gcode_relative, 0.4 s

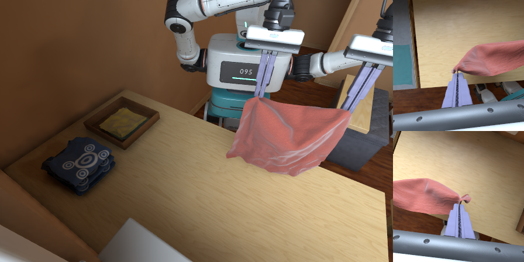R 394 27 357, 20 -3 -98, -15 -99 0, 2. L 427 252 358, 20 -7 -98, -31 -95 1, 2. Base. Camera 906 -67 690, -69 -12 -71, -17 98 0

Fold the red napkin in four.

T1 G91 G1 X-0.2 Y-1.8 Z4.2 A-0.2 B-0.3 C0.6 S5.4
T2 G91 G1 X-0.2 Y-1.3 Z3.8 A0.0 B0.0 C0.0 S4.5
